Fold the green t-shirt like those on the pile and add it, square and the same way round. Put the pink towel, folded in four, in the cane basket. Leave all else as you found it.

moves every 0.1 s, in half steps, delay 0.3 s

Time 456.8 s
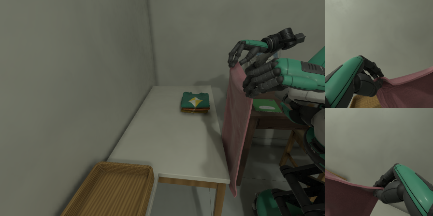C529 R568546409434573482425436513000t514539625i522550625m505550626r488547622l473548609e634577482 L556545346450570552575564486001t515453621i522437626m504437625r487443622l473441610e597586255

R435524512 L435524514
R437526511 L437526511
R441526511 L441526513
R443528511 L443528511
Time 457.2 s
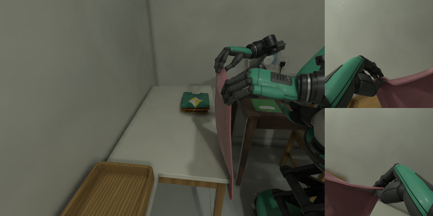C529 R555551412434573482425436513000t514539625i522550625m505550626r488547622l473548609e632580482 L543550348450570551576564486001t515454621i522437626m504437625r487443622l473441610e595589256

R445528510 L445528510
R445530510498500500500 L445530510502500500500
R445530510e490512497 L447530512
R445530512 L445530510e491514507
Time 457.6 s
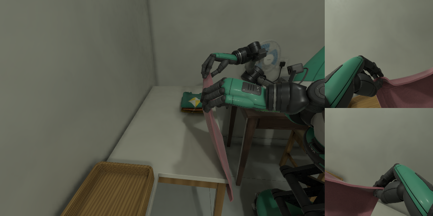C529 R542556414434573483425436513000t514539625i522550625m505550626r488547622l473548609e629584481 L531556351450570551576564486001t515454621i522437626m504437625r487443622l473441610e592592258

R447530512 L445530510e489510511
R445532510 L445530510e487512514
R445532508 L445532512e486514516
R443534511 L443534511
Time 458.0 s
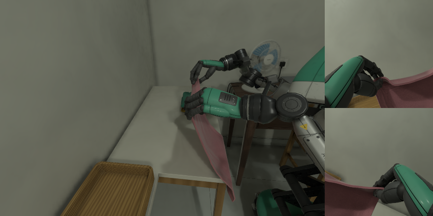C529 R531563416435573482424436514000t514539625i522550625m505550626r488547622l473548609e626587480 L519563353451570552576564486001t515454621i522437626m504437625r487443622l473441610e589595261

R445532510 L445532510
R449530510 L449528510
R455526509 L455526509
R464520506 L464520506
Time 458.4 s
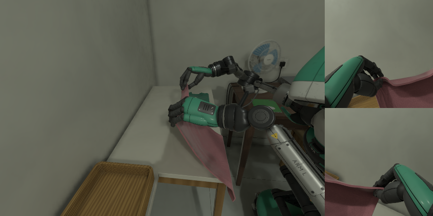C529 R519569418435574482424436513000t514539625i522550625m505550626r488547622l473548609e622590478 L508569355451570552576564486001t515454621i522437626m504437625r487443622l473441610e586598264

R474514505 L476516505
R488506501 L488508501
hold
hold
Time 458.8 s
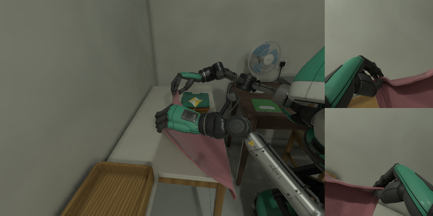C529 R510575420435574482424436513000t514539625i522550625m505550626r488547622l473548609e618592476 L498575357451570552576564486001t515454621i522437626m504437625r487443622l473441610e583600268

hold
hold
hold
hold
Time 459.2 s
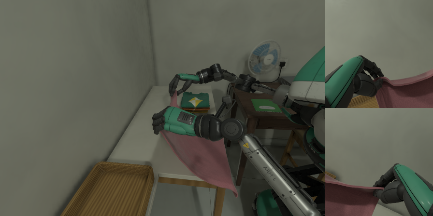C529 R508576420434573482425436513000t514539625i522550625m505550626r488547622l473548609e618593475 L496576357450570552576564486001t515454621i522437626m504437625r487443622l473441610e583601269

L500496500
hold
hold
hold
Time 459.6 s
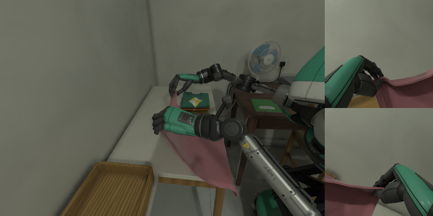C529 R508576420434573482425436514000t514539625i522550625m505550626r488547622l473548609e618593475 L496576357450570552576564486001t515454621i522437626m504437625r487443622l473441610e583601269

hold
hold
hold
hold
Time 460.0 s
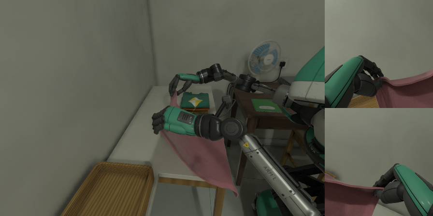C529 R508576420434573482425436514000t514539625i522550625m505550626r488547622l473548609e618593475 L496576357450570552576564486001t515454621i522437626m504437625r487443622l473441610e583600269

hold
hold
hold
hold
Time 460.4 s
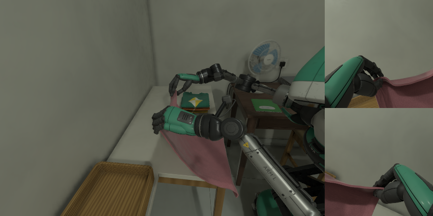C529 R508576420434573482425436514000t514539625i522550625m505550626r488547622l473548609e618593475 L496576357450570552576564486001t515454621i522437626m504437625r487443622l473441610e583600269

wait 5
R490500503 L492500501
R480502504 L482502500
R471508507500500498500 L470508503500500498500
R468512506500500496500 L466512504500500496500
R474516505500500496500 L474514501500500496500
R484518504500500496500 L484516498500500496500
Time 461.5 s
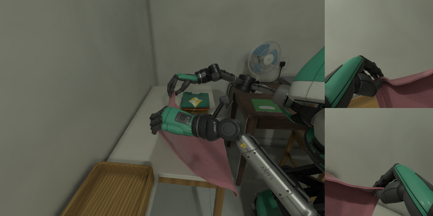C529 R505577421435573482424436514000t514539625i522550625m505550626r488547622l473548609e617593475 L494576357450570552576564486001t515454621i522437626m504437625r487443622l473441610e582601270

R498524502499500494500 L498524496499500494500
R508528499497500492500e507502507 L507530495499500494500e507502489
R518534498497500492500 L515534494499500494500
R524532495499500494500 L521534493497500494500
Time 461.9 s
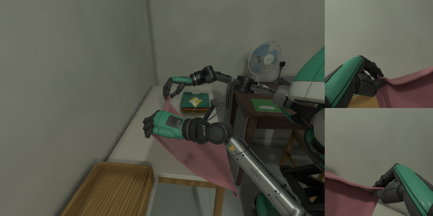C529 R501580422437576482422439514000t514539625i522550625m505550626r488547622l473548609e614594473 L489580357453572552578561486001t515454621i522437626m504437625r487443622l473441610e580601272

R528530495 L527532493497502494500
R534528494502500498500 L534528494498502496500
R541524493502498498500 L541524491498504498500
R547522492504498498500 L547522490496504500500
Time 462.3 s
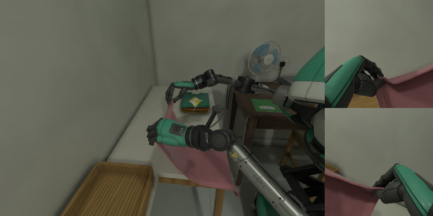C529 R504587421441578481420442515000t514539625i522550625m505550626r488547622l473548609e616595474 L492587356456574551580558485001t514454621i522438626m504437625r487443622l473441610e582602269

R549520490504498500500 L549518490496506500500
R547516490504498500500 L547516490496506500500
R540512493504498500500e524498515 L539510491496506500500
R530508495 L532508494
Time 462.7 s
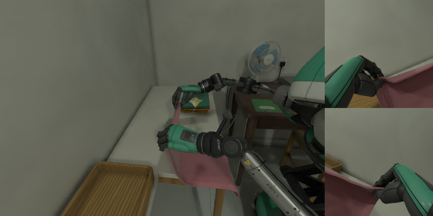C529 R513592420442579482419443513000t514539625i522550625m505550626r488547622l473548609e621598478 L501592354458575550580557482001t515454621i522438626m504437625r487443622l473441610e587605264

R518502496502498500500 L518504498498502502500
hold
hold
hold
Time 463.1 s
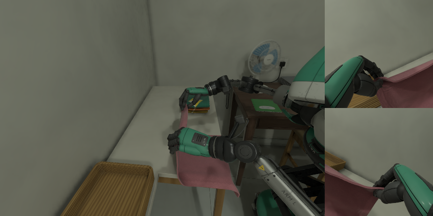C529 R520595418441579483419442511000t514539625i522550625m505550626r488547622l473548609e626598481 L508595353459576550579557479001t515454621i522438626m504437625r487443622l473441610e591605259

hold
R498498500 L498498500 B499500500
R494500503 L494498501 B497501500
R491500505 L490498503 B495501500
R487498506 L488498503 B493501500
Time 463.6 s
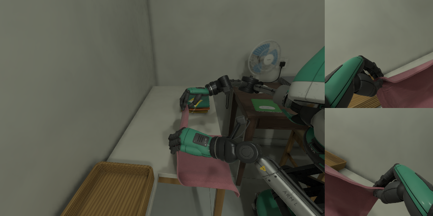C529 R520595418442579483419442510000t514539625i522550625m505550626r488547622l473548609e626598482 L508595353458576550579557478001t515454621i522438626m504437625r487443622l473441610e592605258

R485498506 L485498506 B491501500
R481500508 L481498508e489494511 B489502500
R479498509 L477498509 B487503500
R477498509 L475498509 B486503500
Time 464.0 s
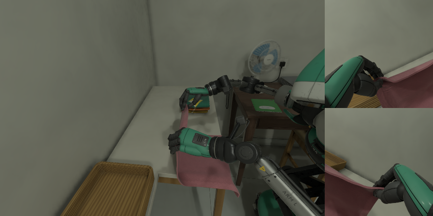C529 R520595418442579483419443510000t514539625i522550625m505550626r488547622l473548609e627598481 L508595353459576550579557478001t515454621i522438626m504437625r487443622l473441610e592606259

R473498511 L473498511 B485503500
R471498513 L473498513 B485503500
R469500514 L471498513 B484503500
R469498512 L469498512 B483503500
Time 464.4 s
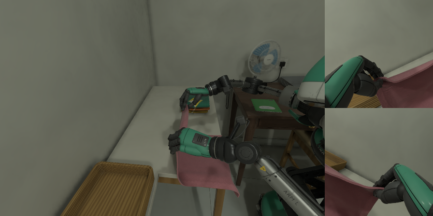C529 R520595418442579483419443510000t514539625i522550625m505550626r488547622l473548609e629598477 L508594353459576550579557478001t515454621i522438626m504437625r487443622l473441610e594605260

R469498512 L469498512 B483503501
R471498511 L469500512 B483503501
R471500511e487492489 L469500512 B483503500
R469500512 L471500511 B484503500
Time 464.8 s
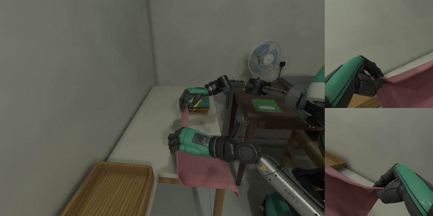C529 R520595418442580483419443510000t514539625i522550625m505550626r488547622l473548609e633599473 L508594353459576550579557478001t515454621i522438626m504437625r487443622l473441610e596605262

R473496511 L475496511 B485503500
R475498509 L475498511 B486502500
R477500511 L475500509 B487502500
R481498510 L479498509 B488502500
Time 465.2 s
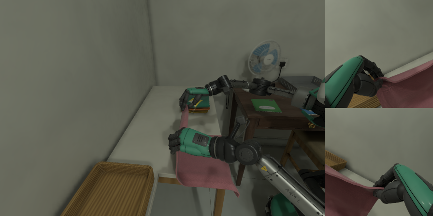C529 R520595418442580483419443510000t514539625i522550625m505550626r488547622l473548609e636598468 L509594353459576550579557478001t515454621i522438626m504437625r487443622l473441610e600605265

R483498508 L483498506500500500500 B490502500
R484498504 L487500506 B492502500
R488498503 L489498505 B494501500
R493500505 B496501500
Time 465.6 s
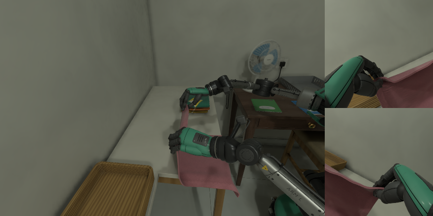C529 R520595418442580483419443510000t514539625i522550625m505550626r488547622l473548609e639597464 L509595353459576550579557478001t515454621i522438626m504437625r487443622l473441610e603604267

L496498502
hold
hold
R500500500
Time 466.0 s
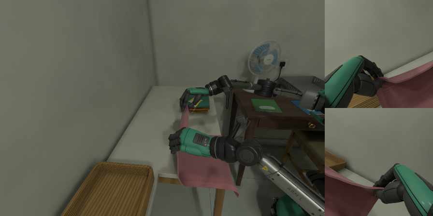C529 R520595418442579483419443510000t514539625i522550625m505550626r488547622l473548609e640597462 L509595353459576550579557478001t515454621i522438626m504437625r487443622l473441610e604604268

hold
hold
hold
hold
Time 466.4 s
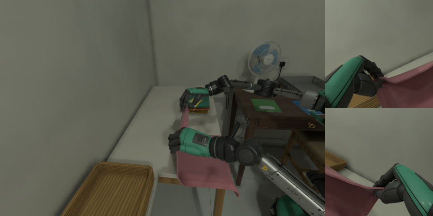C529 R520595418442579483419443510000t514539625i522550625m505550626r488547622l473548609e640597462 L508594353459576550579557478001t515454621i522438626m504437625r487443622l473441610e604604268

hold
hold
hold
hold
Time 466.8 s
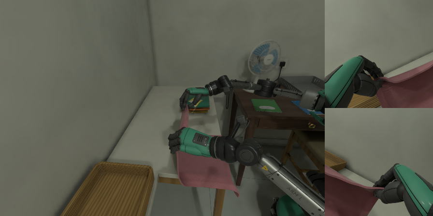C529 R520595418442579483419443510000t514539625i522550625m505550626r488547622l473548609e640597462 L508594353459576550579557478001t515454621i522438626m504437625r487443622l473441610e604604268

hold
hold
hold
hold
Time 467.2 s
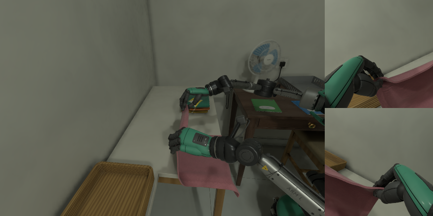C529 R520595418442579483419443510000t514539625i522550625m505550626r488547622l473548609e640597462 L508594353459576550579557478001t515454621i522438626m504437625r487443622l473441610e604604268

hold
hold
hold
R510504499 L510504499500502502500
R520510498502498502500 L520510496498504502500
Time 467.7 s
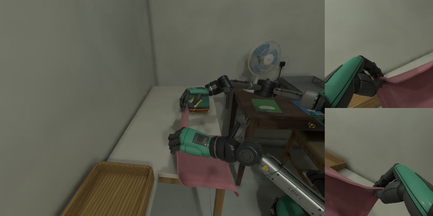C529 R520595418442579483419443510000t514539625i522550625m505550626r488547622l473548609e640597462 L508594353459576550579557478001t515454621i522438626m504437625r487443622l473441610e604604268

R534518494 L533518492498506502500
R541522493502496502500 L541524493496508504500
R545528493502496504500 L545530491497508506500
R545530493504496504500 L545532493497508506500
R545534491504496504500 L545532491496508504500
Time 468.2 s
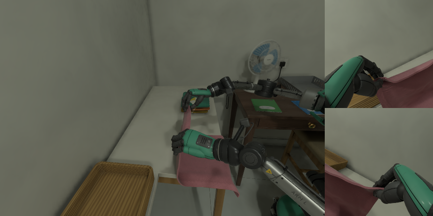C529 R524597418441579483419442509000t514539625i522550625m505550626r488547622l473548609e642599464 L512596352459576550578558476001t515454621i522438626m504437625r487443622l473441610e606606265

R545532493504496504500 L545532493496508504500
R543534493502496504500 L543534491496506504500
R541534493502496502500 L541536491498506504500
R539536491502496504500e532508516 L539536491498506504500
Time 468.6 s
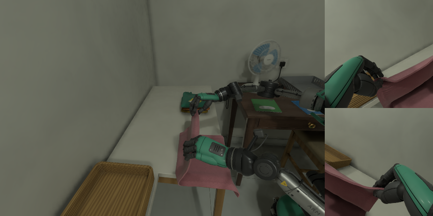C529 R533603416439578484421439505000t514539625i522550626m505550626r488547622l473548609e649603469 L521603351458575551574561470001t515454621i522438626m504437625r487443622l473441610e611610258

R537536492502496504500 L538538494499506506500
R538540494502496504500 L538538494497504506500e527508473
R536538494502496504500 L536538494497504506500e527508475
R534536494505498505500 L532534494499504506500e526510479
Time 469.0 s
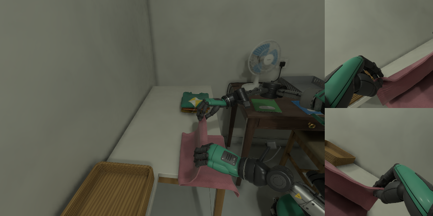C529 R541610415438576484422437502000t514539625i522550626m505550626r488547622l473548609e656606473 L529610349458575551570563466001t515454621i522438626m504437625r487443622l473441610e616613251

R528532495 L528532495499502506500e522512483
R522526495502498504500 L522526495
R514520496 L516520496500500504500
R508510499 L508508499500502502500
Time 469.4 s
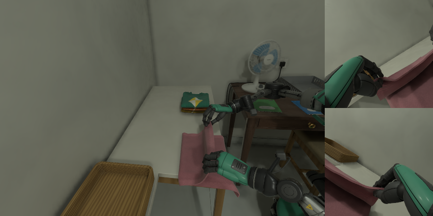C529 R548618413435575484424434499000t514539625i522550626m505550626r488547622l473548609e663609476 L536618348456574551566565463001t515454621i522438626m504437625r487443622l473441610e622615246

hold
L500498500
hold
hold
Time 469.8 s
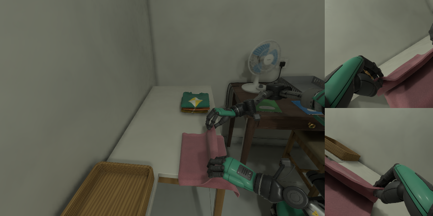C529 R551622413434574484426433498000t514539625i522550626m505550626r488547622l473548609e665611477 L539622347454573551564567463001t515454621i522438626m504437625r487443622l473441610e625617244

hold
R498490502 L500490502500498500500
R496480504 L498480504502498500500
R497466508498502502500 L495466507504496502500
R495458511 L493458509
R493450511498504502500 L493452511504494500500
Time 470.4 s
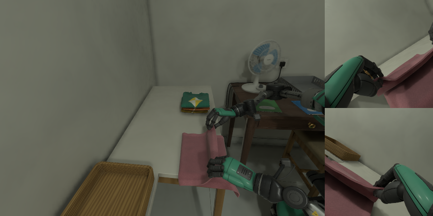C529 R551622413434574484426433498000t514539625i522550626m505550626r488547622l473548609e665610477 L539622348454573551564567463001t515454621i522438626m504437625r487443622l473441610e624616245

R491448511498504502500 L493448511504494500500
R491448513496504502500 L491448511504494502500
R492448515 L491446513504494502500
R491446513498502504500 L491446513504494502500
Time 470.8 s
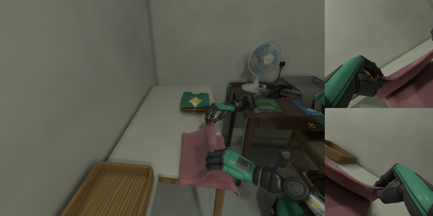C529 R550614415433573484426432500000t514539625i522550626m505550626r488547622l473548609e665608477 L538614349453571551565568466001t515454621i522437626m504437625r487443622l473441610e622616247

R489446513498502504500 L489446513504496502500
R489446513498502504500e492480499 L489448511504496502500e480482518
R489446513498502502500e490478497 L489446513504496502500
R490444515498504504500e492480497 L489444513504496502500
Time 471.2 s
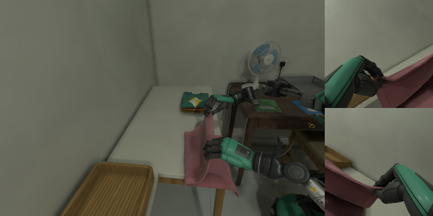C529 R548603417432571484427431503000t514539625i522550626m505550626r488547622l473548609e663605476 L536603352450570552566569471001t515454621i522437626m504437625r487443622l473441610e617614251

R488442516 L490442515504496502500
R488438518496502504500 L490436515506494503500
R490434517496502504500 L490436517506494503500
R488430518496502504500 L488430518506494503500
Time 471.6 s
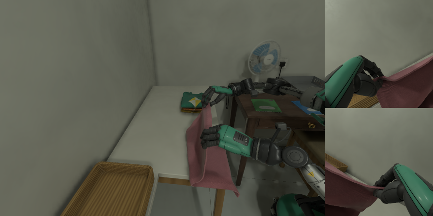C529 R545592420430570485429430505000t514539625i522550626m505550626r488547622l473548609e661602476 L533593355448568552567570475001t515453621i522437626m504437625r487443622l473441610e613611255

R488424519498502504500 L488426519504496504500
R488426519498502504500 L488426519504496504500
R488428519498502504500e483474490 L488428518504496504500
R486432518497502506500e483474490 L486432518504496504500e482466534
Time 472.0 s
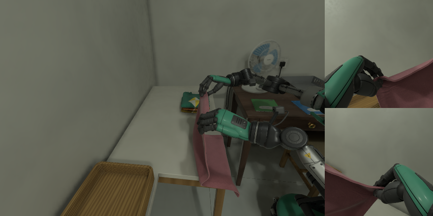C529 R543579424428567484431428507000t514539625i522550626m505550626r488547622l473548609e659598475 L531579358445565553566572480001t515453621i522437626m504437625r487443622l473441610e608607261

R484438518 L484438516506496503500
R482446516499502506500 L484444516506496503500
R482454514499502506500 L482456514504496504500
R479468510499502506500 L479470510502496504500
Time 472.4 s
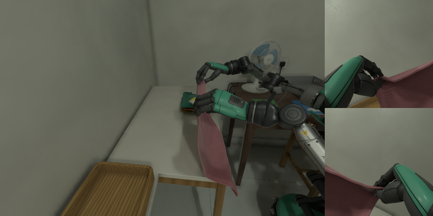C529 R540565427426565484433426509000t514539625i522550626m505550626r488547622l473548609e655593473 L528565362443562553565574484001t515453621i522437626m504437625r487443622l473441610e603601269

R477482509498502504500 L477482507503496506500
R473496507500502504500 L474494505503498506500
R470502505501502506500 L470502505
R466510504 L464510504502500504500
